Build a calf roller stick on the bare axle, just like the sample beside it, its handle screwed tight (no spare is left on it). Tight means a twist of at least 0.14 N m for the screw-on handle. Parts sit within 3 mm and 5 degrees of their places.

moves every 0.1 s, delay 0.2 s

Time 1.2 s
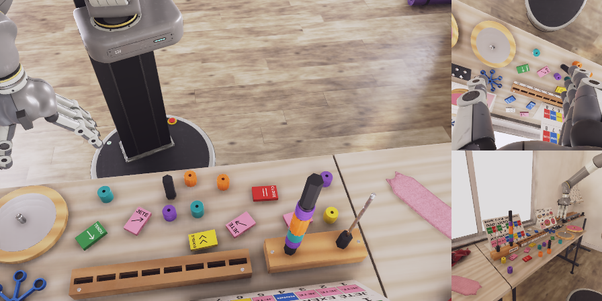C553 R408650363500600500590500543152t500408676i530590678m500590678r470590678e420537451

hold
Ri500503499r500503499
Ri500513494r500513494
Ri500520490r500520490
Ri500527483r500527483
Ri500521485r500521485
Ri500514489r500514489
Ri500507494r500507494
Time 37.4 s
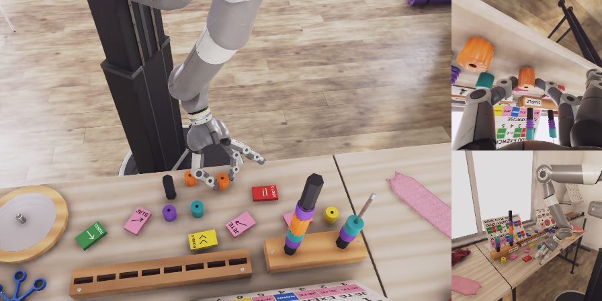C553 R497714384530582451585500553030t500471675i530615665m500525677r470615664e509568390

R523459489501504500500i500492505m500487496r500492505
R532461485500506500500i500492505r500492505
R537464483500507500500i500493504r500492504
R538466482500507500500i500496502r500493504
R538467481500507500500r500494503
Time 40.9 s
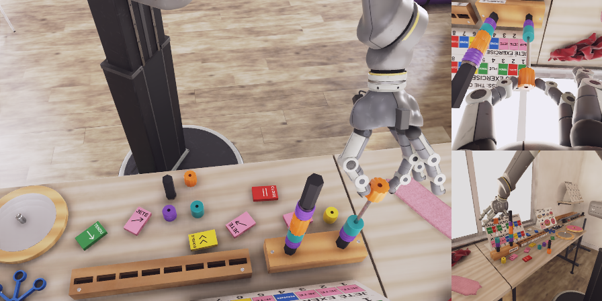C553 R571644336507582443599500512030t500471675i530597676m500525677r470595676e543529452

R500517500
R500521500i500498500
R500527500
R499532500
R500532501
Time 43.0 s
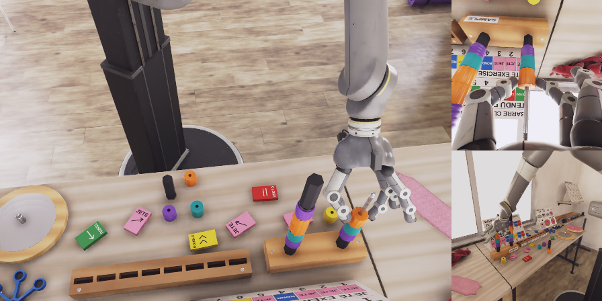C553 R571673337507582443599500512034t500470675i530594676m500528678r470595676e547545442

R482499536501500500500t500491500i500520489r500519489
R470505532503501501500r500520488
R460510525505501501500i500514490r500517488
R456514520506501501500i500511492m500501500r500511491
R454515517506502501500i500509493r500507494
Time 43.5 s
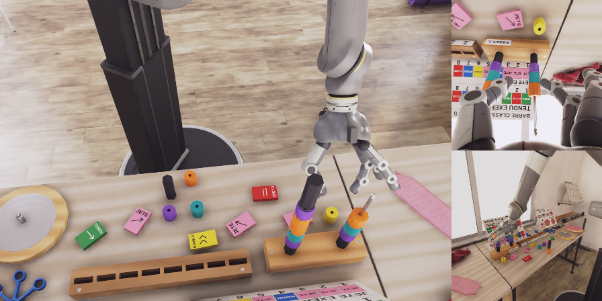C553 R560674354506584445599500511054t500461675i530613666m500538678r470615665e544535446

R454515517506502501500i500506495e471486461
R454514518507501501500e468489459
R453514517507501500500r500501499e469493463
R454515517506501500500e470497464
R455515517506501501500e469500465
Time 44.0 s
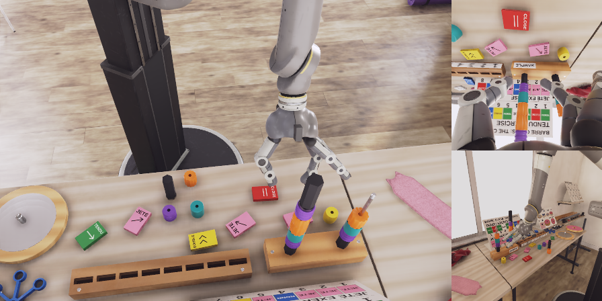C553 R535682365504589455600500509055t500460675i530624657m500538678r470624657e529526427

R454515517506502501500e469502467
R453515517507502500500e468504468
R454514517507501500500e466506469
R454515518506501500500
R454515518506501500500
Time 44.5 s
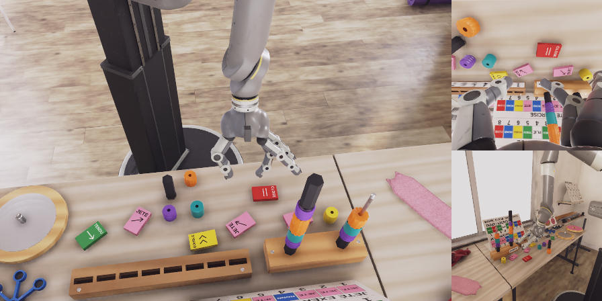C553 R509690375502594465600500506055t500460675i530624657m500538678r470625657e512527409

R454514517506501500500
R456514517506502500500
R461513515505502500500e465512479
R468510512504501501500e470510484
R476507509503500501500e479507490
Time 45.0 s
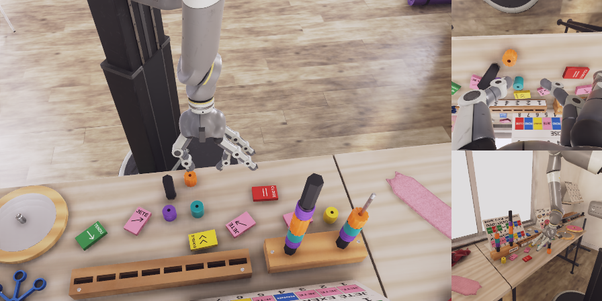C553 R484699385501597475600500504055t500460675i530624657m500538678r470625657e493533394

R484505506502500500500e486505494
R492503503
hold
hold
hold
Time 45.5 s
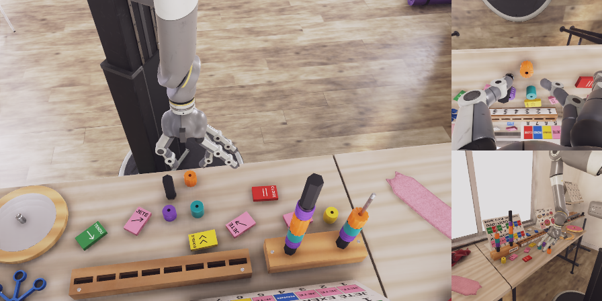C553 R474702389501598479600500504055t500460675i530624657m500538678r470625657e482537389

R500509498
R500518495
R500524495
R501525496
R500520498
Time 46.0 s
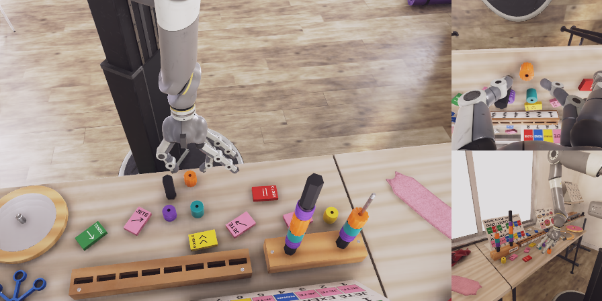C553 R475707387501598479600500504055t500460675i530624657m500538678r470625657e482541387

R500514500
R500507500
hold
hold
hold
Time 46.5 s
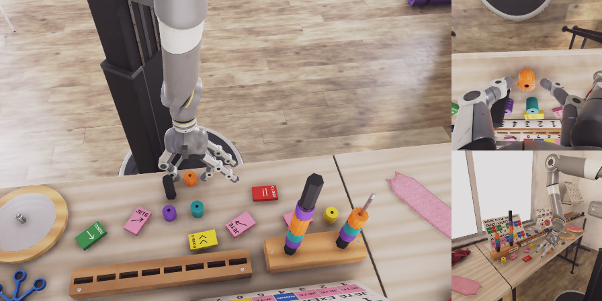C553 R475715387501598479600500504055t500460675i530624657m500538678r470625657e483551383

Rt500508500m500492500
Rt500511500m500488500
Rt500511500m500488500
Rt500511500m500488500
Rt500509500m500495500
Rt500501500m500497499
Rt500503499i500496504m500491497r500496504
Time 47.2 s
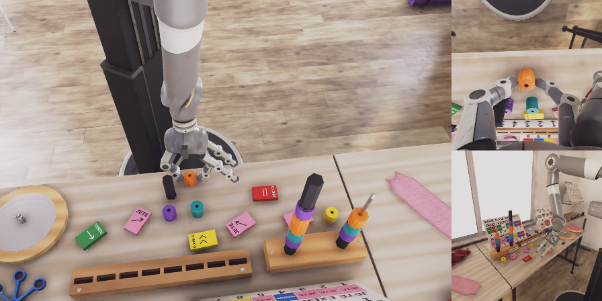C553 R475715387501598479600500504033t500470676i530624657m500526678r470625657e483551383

Rt500506497i500493506m500485494r500493506
R500494500t500508497i500493506m500485495r500493506
R500484501t500510497i500492506m500484495r500492506
R505475504i500492506m500485496r500492506
R513468508i500492506r500492506e508467515
